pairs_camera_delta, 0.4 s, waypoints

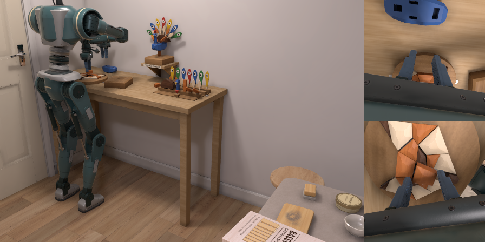R -669 -371 2531, 0 94 35, -8 35 -93, 49. L -583 -487 2669, 0 93 36, 76 24 -61, 31. Base. Camera 643, 0 -93 -36

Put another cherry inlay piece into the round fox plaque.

R: position x=-6 y=+6 z=+7 rotation rx=+0.5 ry=-3.1 rz=-1.0 grip=-3 | L: position x=+0 y=+0 z=+0 | base forward=+0 left=+0 turn_left=+0.0
